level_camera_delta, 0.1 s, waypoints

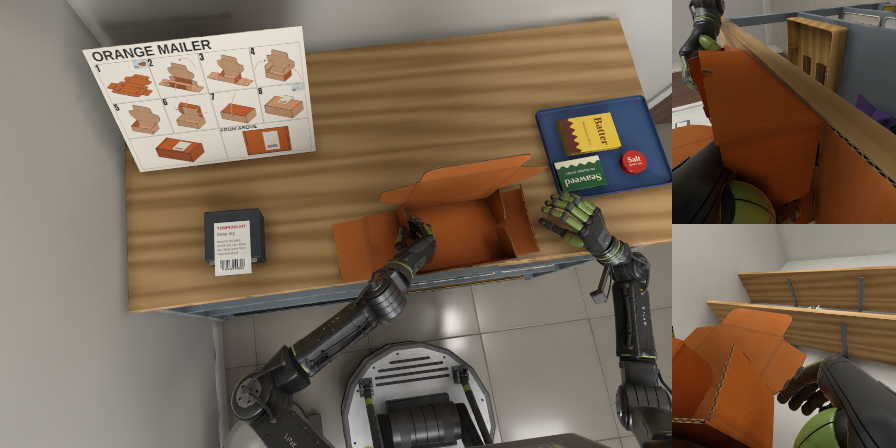R 476 968 262, -78 32 54, -26 -95 19, 52, tips 15 13 124, 21 80 126, 4 81 125, -12 83 122, -27 85 109. L 167 993 234, -17 55 82, -98 -13 -12, 0, tips 16 -40 123, 21 -53 126, 5 -50 124, -12 -52 119, -27 -47 109. Base. Camera 1026, 1 97 24, 100 -1 0

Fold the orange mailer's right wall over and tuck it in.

R483504498500500499502t500499500i500501500m500500500r500499500l500500500 L497508500503500500500t506459475i498526486m500512493r500500500l500500500 B500500500
